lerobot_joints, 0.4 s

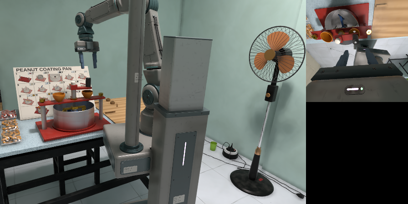R joints -23 11 17 97 3 85 24, 369 260 318, -23 -6 -97, 25 -97 0, 53. Torso joints 401. Base. Camera -785 361 489, 89 -36 -29, -35 -93 7
{"j1.pos": -22.7, "j2.pos": 11.0, "j3.pos": 16.8, "j4.pos": 97.5, "j5.pos": 2.6, "j6.pos": 84.6, "j7.pos": 24.4, "grip.pos": 48, "t1.pos": 401.2, "forward.pos": 0.0, "left.pos": 0.0, "turn_left.pos": 0.0}

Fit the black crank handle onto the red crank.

{"j1.pos": -19.7, "j2.pos": 0.3, "j3.pos": 15.3, "j4.pos": 103.7, "j5.pos": 4.5, "j6.pos": 89.5, "j7.pos": 20.0, "grip.pos": 73, "t1.pos": 401.1, "forward.pos": 0.0, "left.pos": 0.1, "turn_left.pos": 0.0}
